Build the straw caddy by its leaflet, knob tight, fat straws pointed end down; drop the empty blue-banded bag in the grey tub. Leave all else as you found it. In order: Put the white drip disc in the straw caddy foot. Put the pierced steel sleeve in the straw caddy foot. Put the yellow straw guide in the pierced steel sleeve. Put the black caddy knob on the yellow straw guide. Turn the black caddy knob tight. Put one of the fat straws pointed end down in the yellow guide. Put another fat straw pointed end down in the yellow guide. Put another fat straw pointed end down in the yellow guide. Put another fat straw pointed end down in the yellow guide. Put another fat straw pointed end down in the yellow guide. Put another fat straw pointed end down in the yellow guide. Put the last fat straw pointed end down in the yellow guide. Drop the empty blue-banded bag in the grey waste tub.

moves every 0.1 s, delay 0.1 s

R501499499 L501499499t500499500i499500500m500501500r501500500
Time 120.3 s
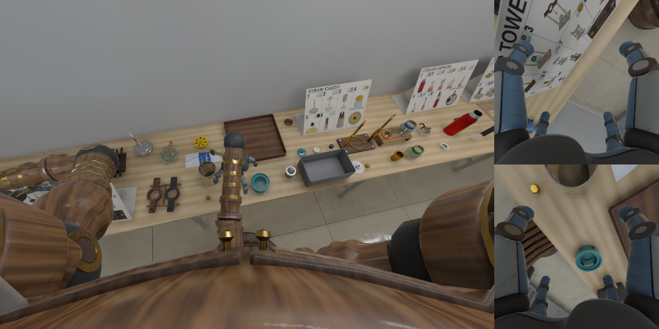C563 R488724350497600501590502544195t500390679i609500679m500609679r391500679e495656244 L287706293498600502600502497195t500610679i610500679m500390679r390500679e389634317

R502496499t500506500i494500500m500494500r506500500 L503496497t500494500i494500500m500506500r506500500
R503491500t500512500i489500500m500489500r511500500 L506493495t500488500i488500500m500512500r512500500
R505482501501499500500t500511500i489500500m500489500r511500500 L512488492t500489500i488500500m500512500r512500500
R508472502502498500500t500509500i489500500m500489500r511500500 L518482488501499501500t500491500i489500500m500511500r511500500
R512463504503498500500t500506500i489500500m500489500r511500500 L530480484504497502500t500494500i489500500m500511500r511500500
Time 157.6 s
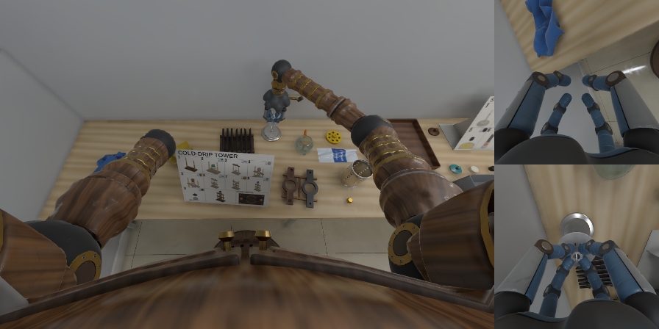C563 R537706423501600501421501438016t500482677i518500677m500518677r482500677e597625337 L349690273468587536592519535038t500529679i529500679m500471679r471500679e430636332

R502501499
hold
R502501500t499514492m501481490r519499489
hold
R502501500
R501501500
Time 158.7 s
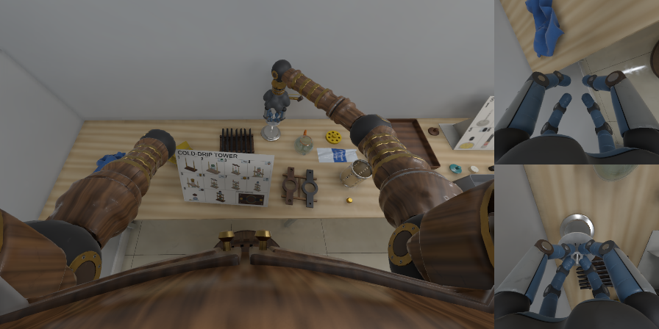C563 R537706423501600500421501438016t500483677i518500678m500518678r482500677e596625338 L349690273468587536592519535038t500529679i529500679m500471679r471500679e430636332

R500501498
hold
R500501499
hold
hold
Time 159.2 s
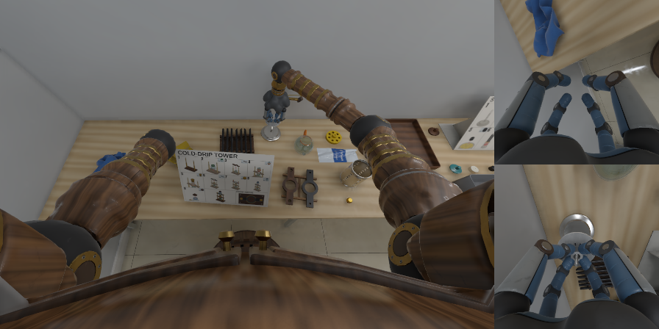C563 R537707423501600501421501438016t500483677i518500678m500518678r482500677e596625337 L349690273468587536592519535038t500529679i529500679m500471679r471500679e430636332

hold
R500504498e497498503
R500511498
R500522499
R500530499
R500531499
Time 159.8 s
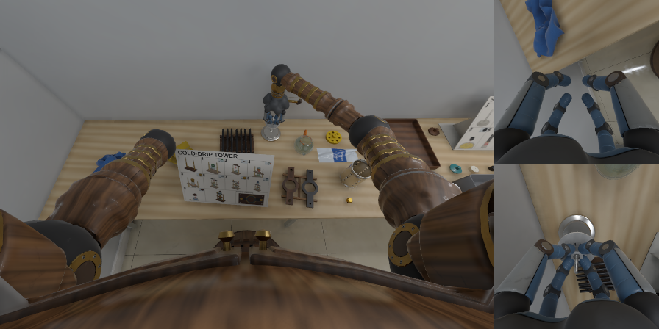C563 R537712423501600500421501438016t500483677i518500678m500518678r482500677e595626337 L349690273468587536592519535038t500529679i529500679m500471679r471500679e430636332

R500526499
R500519498
R500511499
R500504499
hold
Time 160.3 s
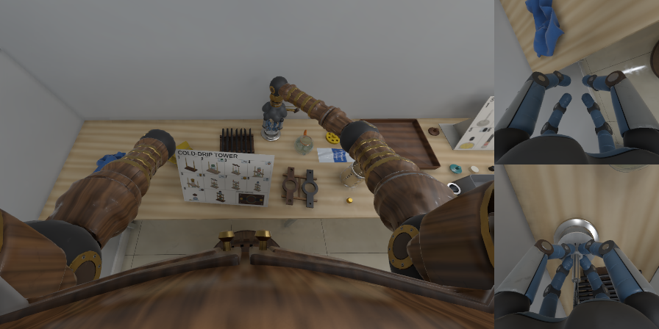C563 R537726423501600500421501438016t500482677i518500678m500518678r482500677e590630336 L349690273468587536592519535038t500529679i529500679m500471679r471500679e430636332

hold
Rt500511494i485500492m500486492r514500493
Rt500504498i495500498m500495498r505500498
Rt500499500i501500500m500501500r499500500
Rt500499500m500501500
Rt500498499i501500499m500502499r498500499
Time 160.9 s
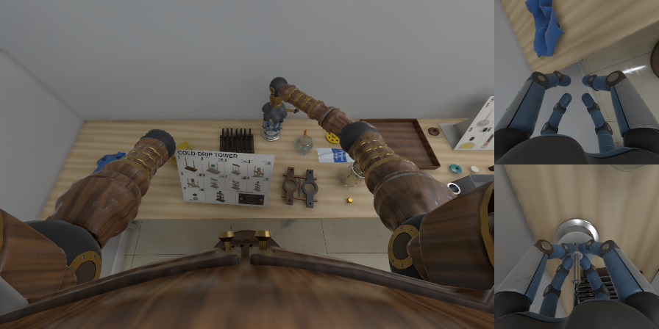C563 R537726423501600501421501438018t500481678i519500678m500519678r481500678e590630336 L349690273468587536592519535038t500529679i529500679m500471679r471500679e430636332

Rt500498499i502500499m500502499r498500499
Rt500494500i506500500m500507500r494500500
Rt500493501i508500501m500507501r493500501
Rm500506501
Rt500497501r496500501
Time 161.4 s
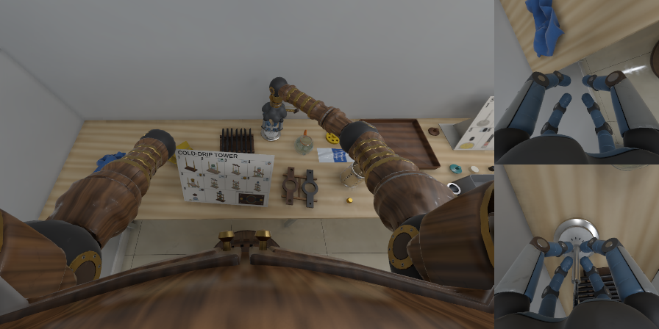C563 R537726423501600501421501438031t500475678i525500678m500525678r476500678e590630336 L349690273468587536592519535038t500529679i529500679m500471679r471500679e430636332

Rm500502501
R501494499
R501486499m500501500
R501475499
R500464498e509486506
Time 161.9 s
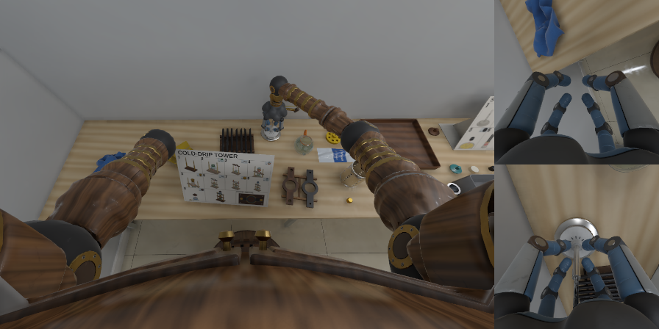C563 R537723423501600501421501438037t500472679i529500679m500528679r472500678e591630336 L349690273468587536592519535038t500529679i529500679m500471679r471500679e430636332

R501452498e513481508
R501445499
R501448499
R500455499
R500469499
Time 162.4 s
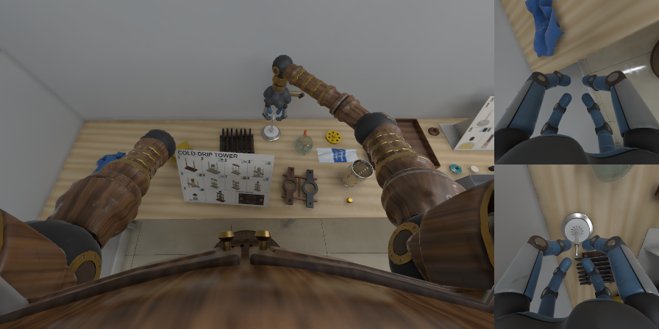C563 R537698423501600502421502438037t500472679i529500679m500529679r472500678e599622338 L349690273468587536592519535038t500529679i529500679m500471679r471500679e430636332

R501481499
R501492499
hold
hold
hold
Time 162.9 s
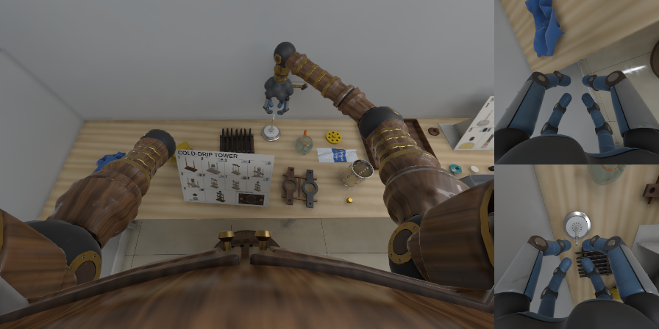C563 R537689423501600501421501438037t500472679i529500679m500529679r472500678e601618339 L349690273468587536592519535038t500529679i529500679m500471679r471500679e430636332

hold
R505499494503499500500t500494500i506500500m500506500r494500500
R512500489507498500500t500488500i511500500m500511500r488500500
R522502482512496499500t500484500i516500500m500516500r484500500
R531502476515495499500t500483500i518500500m500518500r482500500e541525459
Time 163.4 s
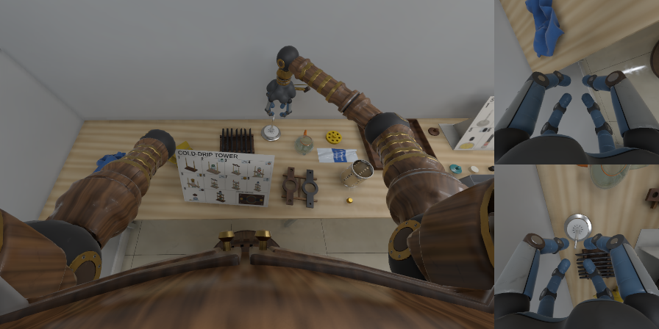C563 R541689420501600508423506437052t500463679i535500679m500535678r465500678e606621336 L349690273468588536592519535038t500529679i529500679m500471679r471500679e430636332

R536502472515495499500t500483500i519500500m500519500r481500500e543526451
R538503470514495499500t500482500i519500500m500519500r481500500e541520450
R539504469512494498500t500482500i519500500m500519500r481500500
R543504467509494497500t500484500i517500500m500517500r483500500
R547504464505495495500
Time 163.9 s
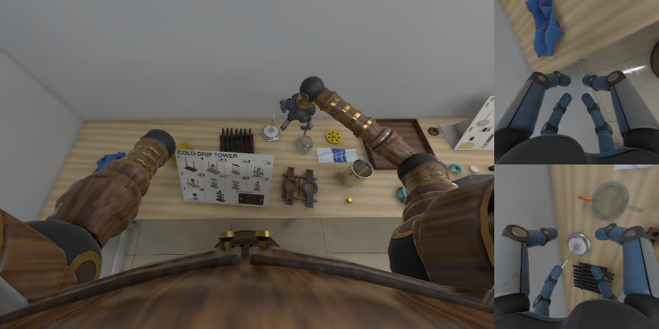C563 R561690406502594535431526433108t500436679i563500679m500563679r437500679e629633309 L349690273468587536592519535038t500529679i529500679m500471679r471500679e429636332

R549504462501495494500
R550504462497496493500
R551504462495496493500
R552503463495496493500
R552503462495496492500
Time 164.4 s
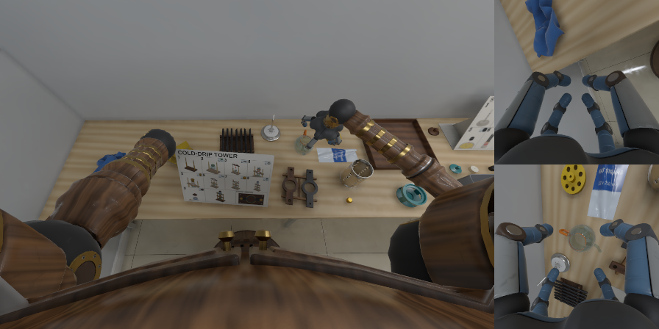C563 R589693385509593536441534427123t500429679i571500679m500571679r429500678e648630282 L349690274468587536592519535038t500529679i529500679m500471679r471500679e429636333

R552503462495496492500
R552503463493496493500
R551503463491496494500
R551503463489496494500
R549503465488497494500e514474481
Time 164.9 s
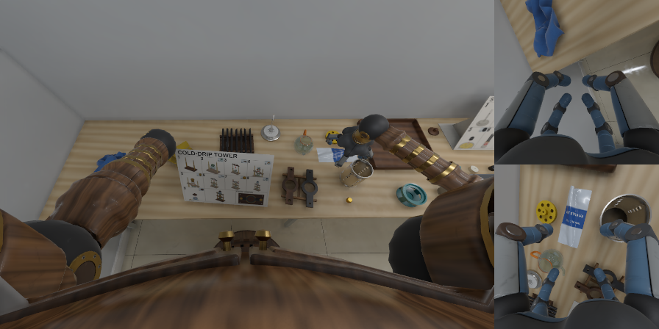C563 R618695365519595527452533419123t500429679i571500679m500571679r429500678e661618261 L348690274468587536592519535038t500529679i529500679m500471679r471500679e429636333

R543502470488498496500e510478489
R534502476488498497500e508482496
R523500483491498497500e506486500
R513499490495499498500
R505499495497500499500
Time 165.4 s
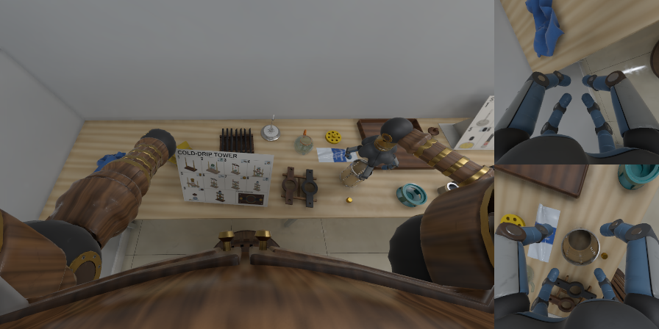C563 R638697351524597510458520411123t500429679i571500679m500571679r429500678e667606253 L348689274468587536592519535038t500529679i529500679m500471679r471500679e429636333

hold
hold
hold
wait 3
L498501499
R498498500 L497501499
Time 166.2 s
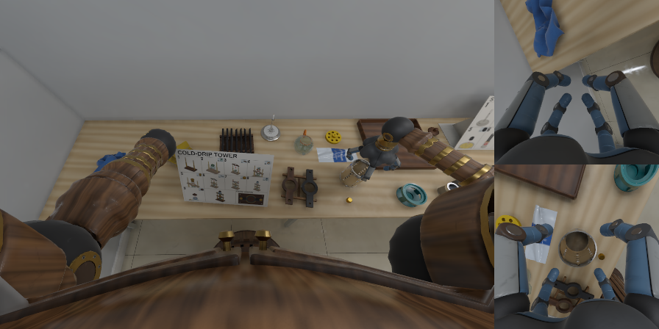C563 R638697350525597508458518411123t500429679i571500679m500571679r429500678e667605254 L348690274468587536592519535038t500529679i529500679m500471679r471500679e429636333

L497501499
R498499499
hold
hold
R498504497
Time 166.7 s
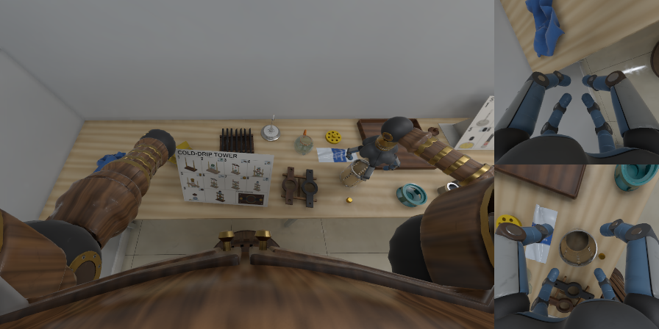C563 R638697350525597508458518411123t500429679i571500679m500571679r429500678e667605254 L348690274468587536592519535038t500529679i529500679m500471679r471500679e429636333

R498510495
R498516496501501500500
R498521498
R499526499
R499528499
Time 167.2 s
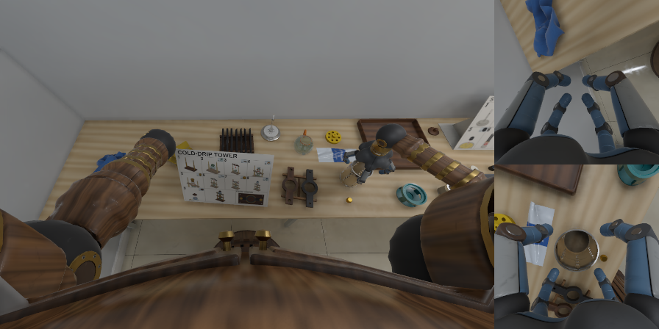C563 R638705349525597508457519412123t500429679i571500679m500571679r429500678e666609253 L348690274468587536592519535038t500529679i529500679m500471679r471500679e429636333

R499522499
R499514499
R498506498
hold
hold
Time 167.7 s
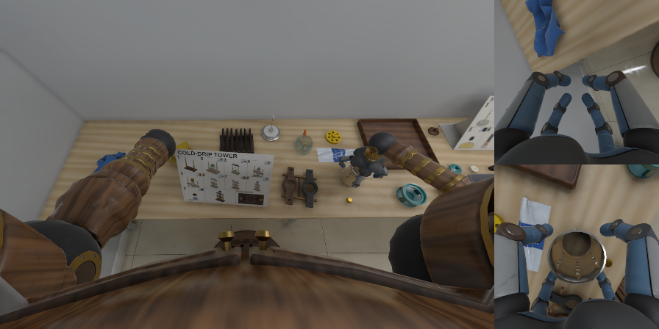C563 R637715349525597508457519412123t500429679i571500679m500571679r429500678e663614254 L348690274468587536592519535038t500529679i529500679m500471679r471500679e429636333

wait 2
Rt500506500i494500500m500494500r506500500
Rt500511500i489500500m500489500r511500500
Rt500512500i488500500m500488500r512500500
Rt500512500i488500500m500488500r512500500
Rt500503500i498500500m500498500r502500500
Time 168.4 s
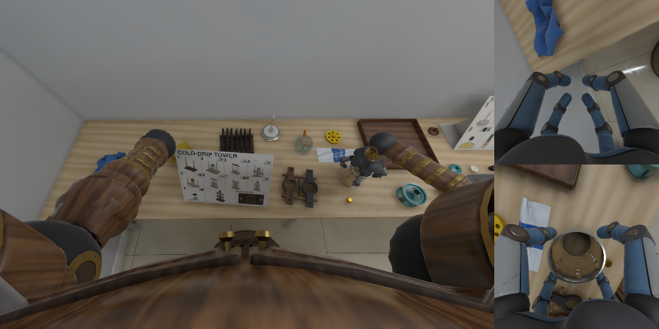C563 R638715349525597508457519412105t500438679i563500679m500563679r437500679e664614254 L348690274468587536592519535038t500529679i529500679m500471679r471500679e429636333

Rt500504499i494500499m500494499r506500499
Rt500510497i485500496m500486497r514500497
Rt500516495i477500493m500478494r522500494
R499496499t500515496i478500494
R499490500
R497481501501499500500
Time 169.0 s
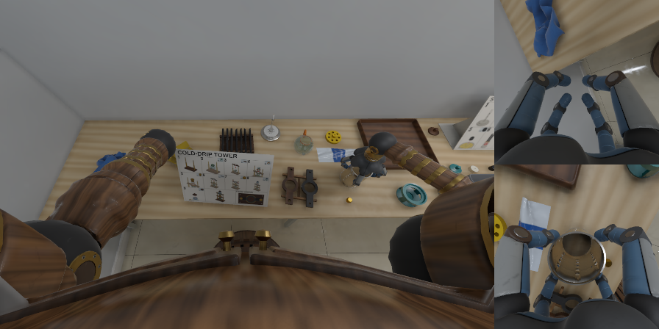C563 R638714349525597508457519412095t500443678i557500678m500558678r442500678e664613254 L348690274468587536592519535038t500529679i529500679m500471679r471500679e429636333

R491470503501498500500e504491501
R481463507503496500500
R468460513506493500500
R459461518507492500500
R455463520507492500500
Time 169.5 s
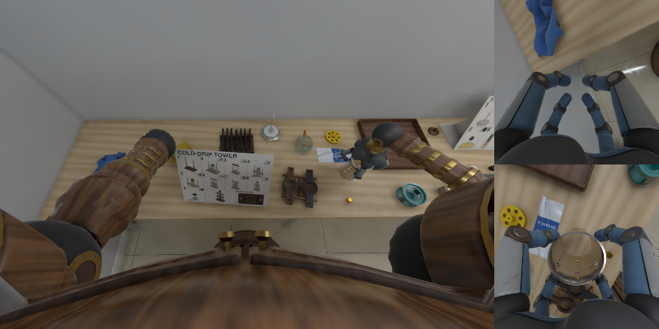C563 R629698353524596515463524410095t500443678i557501678m500558678r442500678e666608255 L348690274468587536592519535038t500529679i529500679m500471679r471500679e429636333

R453469522505492501500i480498496m501479495 L499500499
R451475523504492501500e492504538
R448481524503492501500
R446486525502493501500
R444489526501494502500
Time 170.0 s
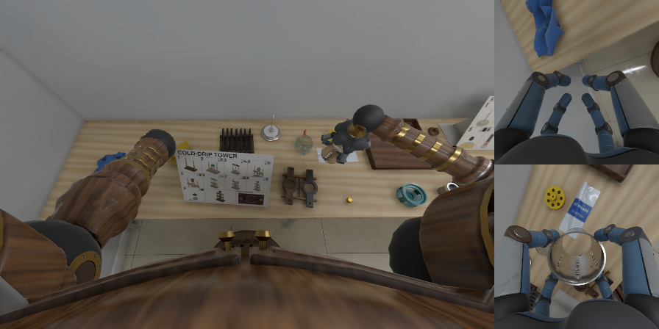C563 R603683366519594527477532408095t500443678i558500678m500558678r442500678e663608274 L348690274468587536592519535038t500529679i529500679m500471679r471500679e429636333

R445490526500494502500
R446490526501494502500
R445491525501494502500e471507548
R445491525501493501500e467506548
R446490525500493501500e466501547
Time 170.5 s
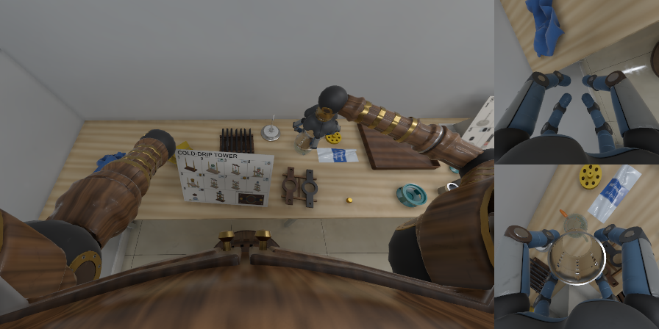C563 R572678381513595530486531406095t500443678i558500678m500558678r442500678e650611302 L348690274468587536592519535038t500529679i529500679m500471679r471500679e429636332

R446488525499494501500
R446487526499494499500
R446486526497495497500
R447484525496495496500
R452484522495495496500
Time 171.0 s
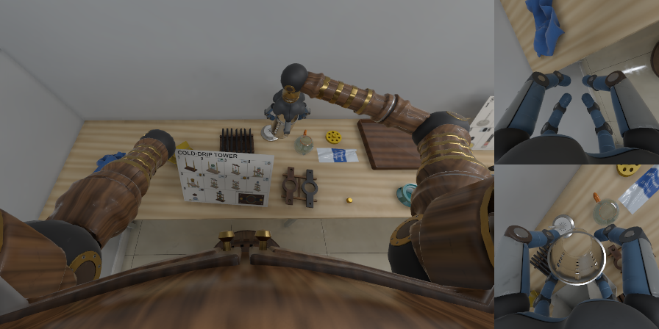C563 R542672396511596527498527404095t500443678i558500678m500558678r442500678e627608330 L348690273468587536592519535038t500529679i529500679m500471679r471500679e429636332

R460485519495496496500
R471488513496497497500
R482492508498498498500
R491495503500499499500
R498497500
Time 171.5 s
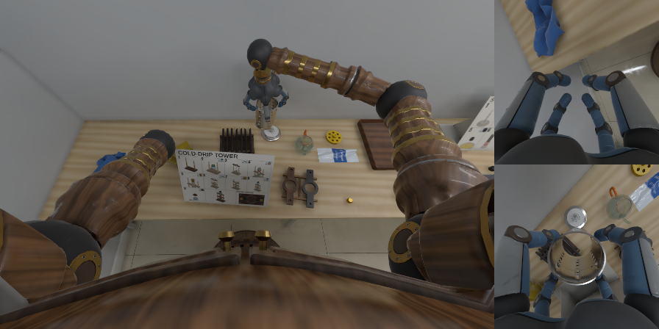C563 R523666405517597518506518402095t500443678i558500678m500558678r442500678e605601346 L348690273468588536592519535038t500529679i529500679m500471679r471500679e430636332

hold
hold
hold
hold
hold
hold
